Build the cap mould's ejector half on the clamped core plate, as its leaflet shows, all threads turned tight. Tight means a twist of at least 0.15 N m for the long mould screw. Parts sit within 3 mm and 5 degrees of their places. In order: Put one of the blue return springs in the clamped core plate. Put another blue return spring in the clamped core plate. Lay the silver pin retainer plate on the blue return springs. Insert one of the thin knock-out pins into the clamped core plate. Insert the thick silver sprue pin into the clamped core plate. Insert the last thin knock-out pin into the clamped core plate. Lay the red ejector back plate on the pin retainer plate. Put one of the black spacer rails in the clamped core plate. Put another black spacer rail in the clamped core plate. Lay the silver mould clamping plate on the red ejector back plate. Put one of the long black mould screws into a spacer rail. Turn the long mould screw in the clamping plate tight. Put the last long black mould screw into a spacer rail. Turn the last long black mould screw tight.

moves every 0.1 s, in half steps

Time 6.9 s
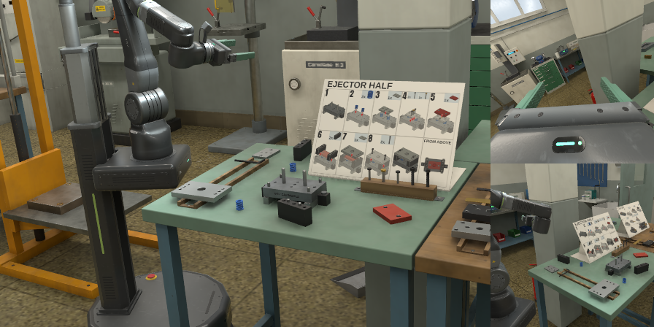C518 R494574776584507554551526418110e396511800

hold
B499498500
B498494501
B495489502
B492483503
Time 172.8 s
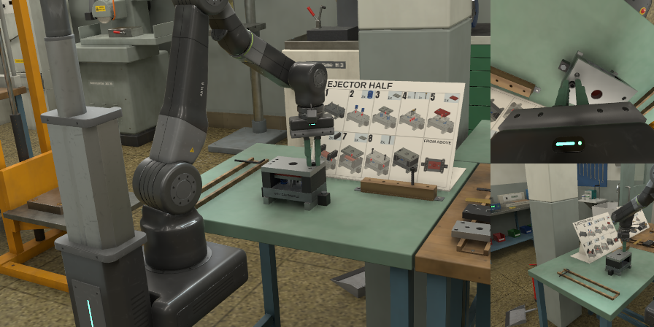C518 R534636645500600500400500508012e474517608

R499500497500608500500
R499500497500608500500
R499500497500606500500
R499500497500606500500
R499500497500608500500
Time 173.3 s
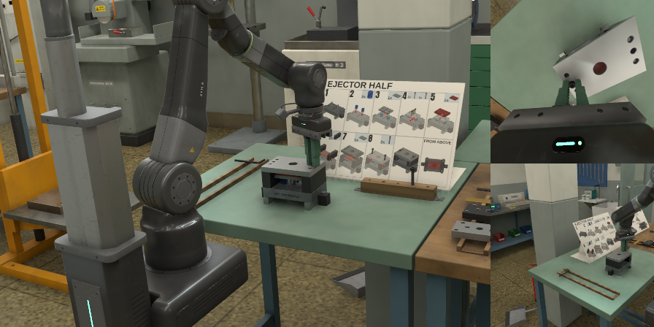C518 R534636645500600500455500589012e474517608

R499500497500608500500
R499500497500608500500
R499500497500608500500
R499500497500608500500
R499500497500608500500
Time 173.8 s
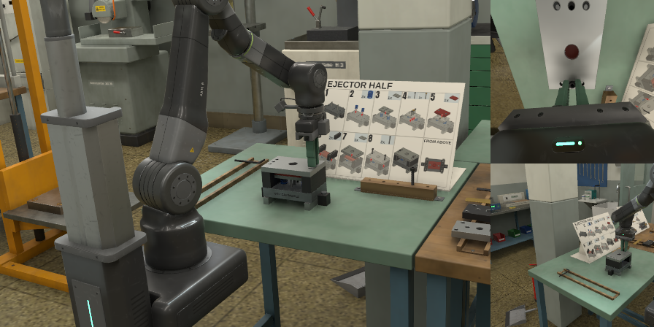C518 R534636645500600500554500584012e474517609

R499500497500608500500
R499500497500608500500
R499500497500606500500
R499500497500608500500
R498500499500608500500
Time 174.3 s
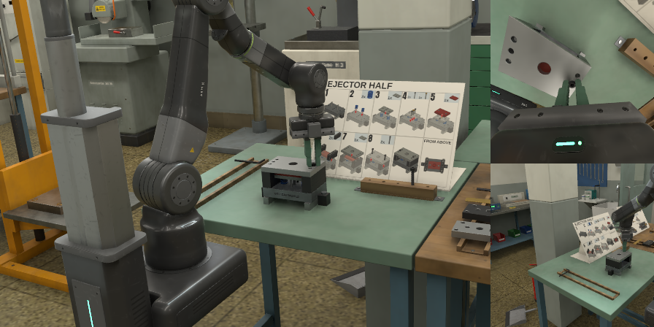C518 R534636645500600500600500498013e474517608

R500500500499600497500
R500500500499564497500
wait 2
R501500498500500500500
R501500498500500500513
hold
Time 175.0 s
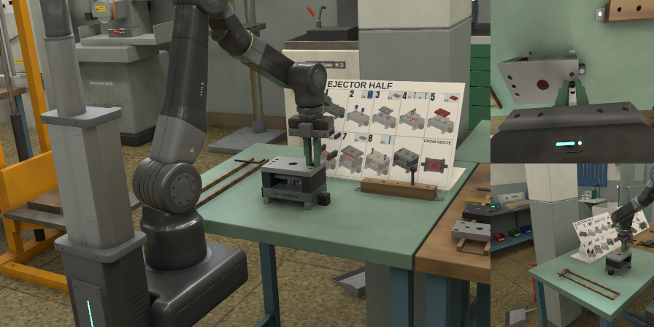C518 R534636645500600500587500451012e474517609

hold
hold
hold
R498500499
hold
hold
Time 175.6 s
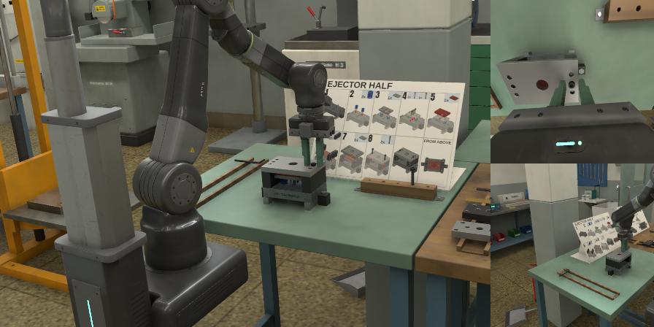C518 R534636645500600500587500451025e474517609

R507480498500492500500
R520466497500480500500
R548470498499458502500
R574486497499436502500
R588496496499424502500
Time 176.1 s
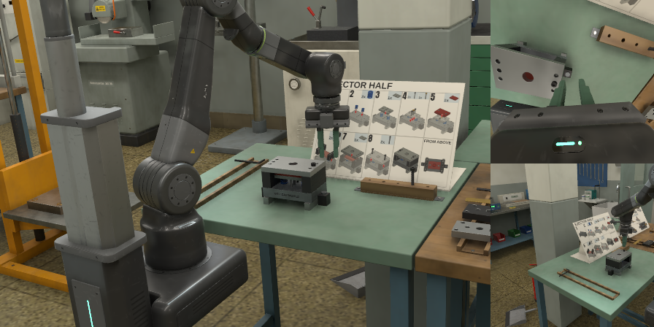C518 R545631644500600500598500480025e478519609

R590500495501418503503
R592502495502414501500
R594504496502414501500
R591504497500414500500
R591506497501412498500
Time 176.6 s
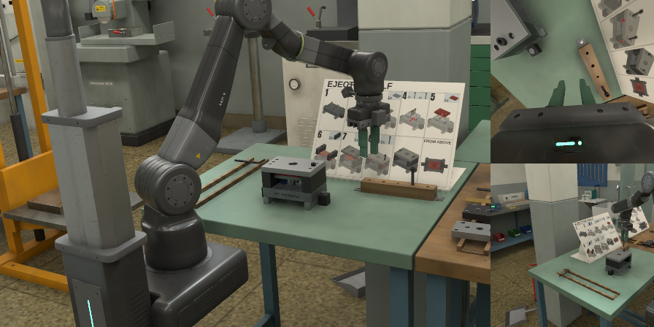C518 R573632644498600499577502564028e496528615

R590508495503412499500
R590510495503412499500
R585512497501418498503
R574516497501428498500
R550520498501448498500
